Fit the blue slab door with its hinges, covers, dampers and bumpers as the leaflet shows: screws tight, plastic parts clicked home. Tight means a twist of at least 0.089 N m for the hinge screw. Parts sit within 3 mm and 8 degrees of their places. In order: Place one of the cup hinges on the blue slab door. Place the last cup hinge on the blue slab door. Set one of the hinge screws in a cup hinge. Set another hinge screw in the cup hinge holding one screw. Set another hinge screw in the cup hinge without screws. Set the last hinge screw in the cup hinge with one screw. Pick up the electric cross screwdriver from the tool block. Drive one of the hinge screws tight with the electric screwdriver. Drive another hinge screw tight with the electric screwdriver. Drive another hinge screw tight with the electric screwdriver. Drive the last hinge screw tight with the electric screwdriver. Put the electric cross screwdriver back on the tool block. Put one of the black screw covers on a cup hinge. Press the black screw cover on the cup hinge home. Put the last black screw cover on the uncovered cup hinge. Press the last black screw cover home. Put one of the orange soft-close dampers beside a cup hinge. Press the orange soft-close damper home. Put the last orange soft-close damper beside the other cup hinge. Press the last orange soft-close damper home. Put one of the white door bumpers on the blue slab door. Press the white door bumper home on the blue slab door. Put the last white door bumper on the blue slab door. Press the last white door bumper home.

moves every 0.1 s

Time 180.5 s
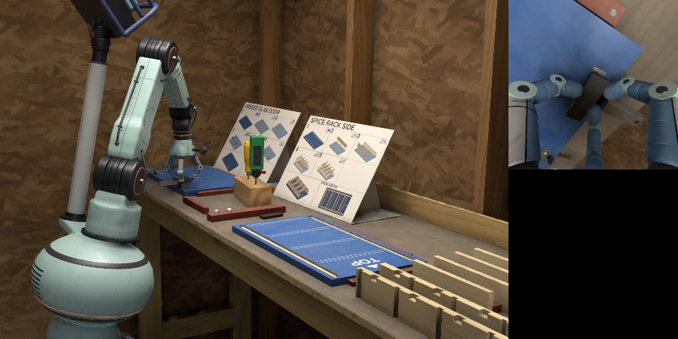C511 R436629842500600501412501453027t500477632i517511631m483511631e427518769

R501515500500501499500
R500508500
R500503499
hold
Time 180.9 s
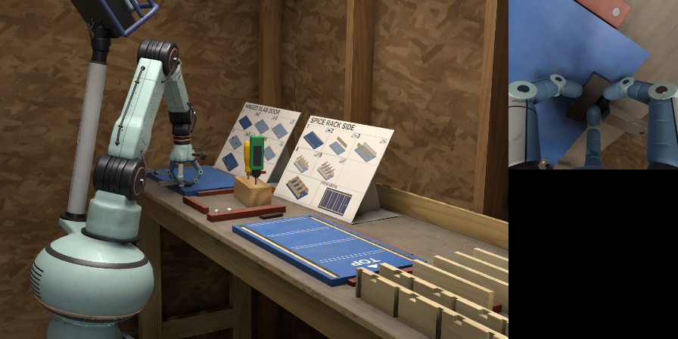C511 R436632842501600501411501454027t500477632i517512631m482510631e427519771

hold
hold
Rt500502499i500498499m501499499
Rt500500499i499500500m501500500
Rt500498500i502501500m498501500
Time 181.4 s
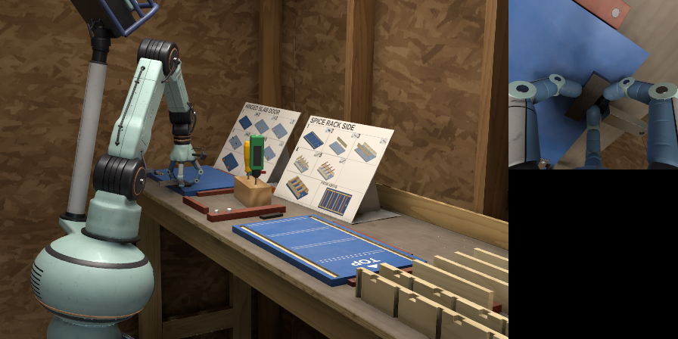C511 R436632842501600501411501454028t500476632i517512631m482510631e427519771

Rt500497500i503502500m497502500
Ri503501500
hold
Ri502500500
Ri502500501m499501501
